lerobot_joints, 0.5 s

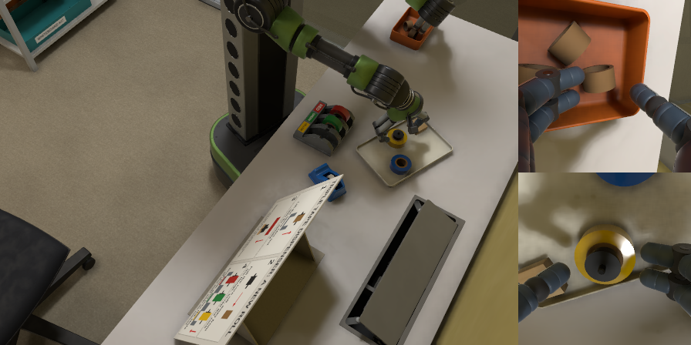R joints -23 2 78 37 -50 121, 473 8 34, 5 7 -100, -42 -91 -8, 55, tips 0 -37 135, 12 36 136, -12 36 136. L joints 11 -19 93 -61 -98 -83, 213 394 48, -35 29 -89, -24 89 39, 40, tips 0 30 145, 12 -25 145, -12 -29 147. Torso joints 726. Base. Camera 888 -791 1127, -42 33 -85, 61 79 0
{"right_j1.pos": -22.9, "right_j2.pos": 2.2, "right_j3.pos": 78.1, "right_j4.pos": 37.4, "right_j5.pos": -50.3, "right_j6.pos": 120.7, "right_grip.pos": 44, "right_thumb_x.pos": 0.0, "right_thumb_y.pos": -36.7, "right_thumb_z.pos": 134.6, "right_index_x.pos": 11.5, "right_index_y.pos": 35.9, "right_index_z.pos": 135.9, "right_middle_x.pos": -11.5, "right_middle_y.pos": 35.8, "right_middle_z.pos": 135.6, "left_j1.pos": 11.1, "left_j2.pos": -18.9, "left_j3.pos": 92.7, "left_j4.pos": -60.6, "left_j5.pos": -97.6, "left_j6.pos": -83.3, "left_grip.pos": 32, "left_thumb_x.pos": 0.0, "left_thumb_y.pos": 30.4, "left_thumb_z.pos": 145.2, "left_index_x.pos": 11.5, "left_index_y.pos": -25.1, "left_index_z.pos": 145.4, "left_middle_x.pos": -11.5, "left_middle_y.pos": -28.8, "left_middle_z.pos": 146.5, "t1.pos": 726.3, "forward.pos": 0.0, "left.pos": 0.0, "turn_left.pos": 0.0}

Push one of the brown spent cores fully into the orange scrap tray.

{"right_j1.pos": -23.9, "right_j2.pos": 3.5, "right_j3.pos": 76.8, "right_j4.pos": 34.0, "right_j5.pos": -50.8, "right_j6.pos": 124.0, "right_grip.pos": 44, "right_thumb_x.pos": 0.0, "right_thumb_y.pos": -36.7, "right_thumb_z.pos": 134.5, "right_index_x.pos": 11.5, "right_index_y.pos": 36.5, "right_index_z.pos": 135.8, "right_middle_x.pos": -11.5, "right_middle_y.pos": 36.2, "right_middle_z.pos": 135.7, "left_j1.pos": 10.5, "left_j2.pos": -19.8, "left_j3.pos": 96.0, "left_j4.pos": -61.2, "left_j5.pos": -99.4, "left_j6.pos": -85.0, "left_grip.pos": 43, "left_thumb_x.pos": 0.0, "left_thumb_y.pos": 35.0, "left_thumb_z.pos": 145.2, "left_index_x.pos": 11.5, "left_index_y.pos": -47.9, "left_index_z.pos": 147.0, "left_middle_x.pos": -11.5, "left_middle_y.pos": -33.9, "left_middle_z.pos": 146.5, "t1.pos": 725.8, "forward.pos": 0.0, "left.pos": 0.0, "turn_left.pos": 0.0}
